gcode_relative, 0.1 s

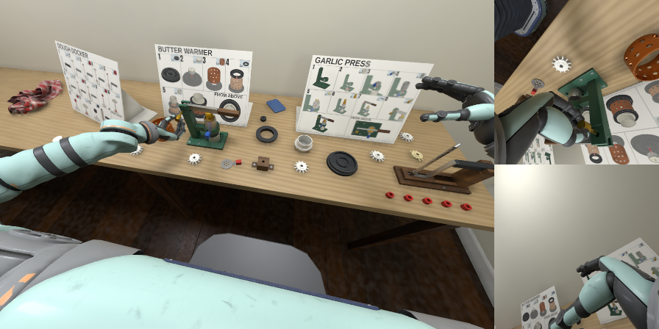R 410 -260 1270, 26 96 -10, 96 -25 11, 81, tips 13 -10 103, 18 89 104, 3 90 105. L 479 341 1067, 100 0 0, 0 51 86, 10, tips 13 -27 105, 17 -51 106, 4 -48 105. Base. Camera 84 14 1457, 55 11 -83, 19 -98 -1

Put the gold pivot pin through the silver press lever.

T2 G91 G1 X0.6 Y-1.0 Z0.5 A-0.1 B0.5 C0.0 S0.0
